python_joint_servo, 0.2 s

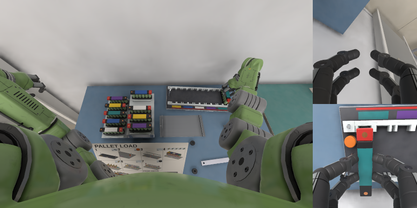R joints 31 40 20 26 147 103 29, 575 -496 88, 0 -1 -100, 4 100 -1, 18, tips 19 -16 146, 18 18 146, -18 18 146, -18 -16 146. L joints 47 -13 75 85 115 158 17, 400 518 383, 38 32 -87, -65 76 0, 17, tips 18 16 146, 18 -17 147, -18 -17 146, -18 16 146. Torso joints 843. Base. Head 0 62. Camera 99 -1 821, 47 0 -88, 0 -100 0
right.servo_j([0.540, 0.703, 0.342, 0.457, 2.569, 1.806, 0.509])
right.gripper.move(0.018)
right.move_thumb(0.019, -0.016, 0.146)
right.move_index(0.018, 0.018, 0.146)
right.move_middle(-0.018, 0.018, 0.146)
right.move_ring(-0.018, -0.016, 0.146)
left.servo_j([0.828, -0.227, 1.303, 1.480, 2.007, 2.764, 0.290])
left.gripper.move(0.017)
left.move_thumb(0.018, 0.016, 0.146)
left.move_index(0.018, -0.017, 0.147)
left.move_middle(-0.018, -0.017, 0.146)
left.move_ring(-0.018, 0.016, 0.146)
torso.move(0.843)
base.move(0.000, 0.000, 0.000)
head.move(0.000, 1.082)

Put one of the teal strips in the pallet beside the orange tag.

right.servo_j([0.541, 0.697, 0.348, 0.460, 2.568, 1.810, 0.507])
right.move_thumb(0.019, -0.017, 0.146)
right.move_index(0.018, 0.019, 0.146)
right.move_middle(-0.018, 0.019, 0.146)
right.move_ring(-0.018, -0.017, 0.146)
left.servo_j([0.828, -0.227, 1.302, 1.480, 2.007, 2.764, 0.290])
left.move_thumb(0.018, 0.016, 0.147)
head.move(0.003, 1.081)
